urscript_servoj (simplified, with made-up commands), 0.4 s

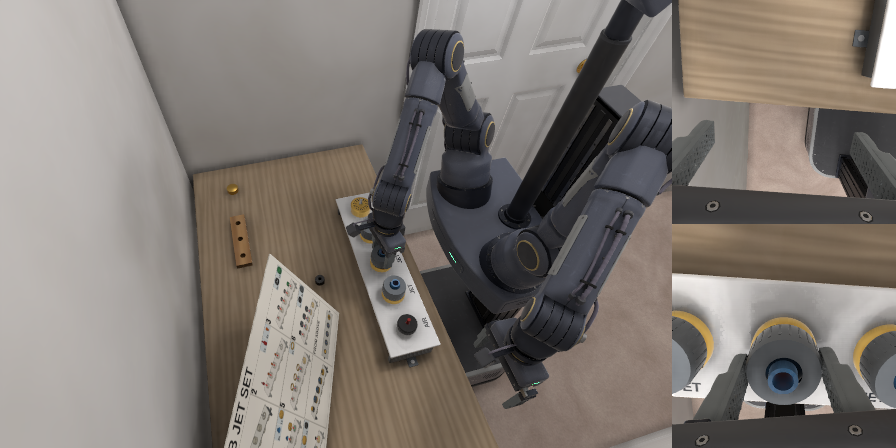R joints -39 43 -2 103 -19 48 44, 381 37 920, 0 0 -100, 16 -99 0, 55. L joints 95 -15 51 120 1 52 -44, 282 403 1008, 9 0 -100, 0 -100 0, 110. Torso joints 515. Base. Camera 648 570 1812, -16 -59 -79, -97 25 0
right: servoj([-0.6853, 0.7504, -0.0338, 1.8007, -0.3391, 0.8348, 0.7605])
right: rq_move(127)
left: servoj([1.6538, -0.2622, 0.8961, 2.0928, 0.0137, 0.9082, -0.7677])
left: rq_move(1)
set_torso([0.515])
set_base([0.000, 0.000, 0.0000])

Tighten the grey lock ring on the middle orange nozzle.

right: servoj([-0.8648, 0.7669, -0.2687, 1.8038, -0.1270, 0.8037, 1.5062])
right: rq_move(149)
left: servoj([1.6533, -0.2625, 0.8948, 2.0931, 0.0147, 0.9080, -0.7689])
set_base([0.000, 0.000, -0.0002])
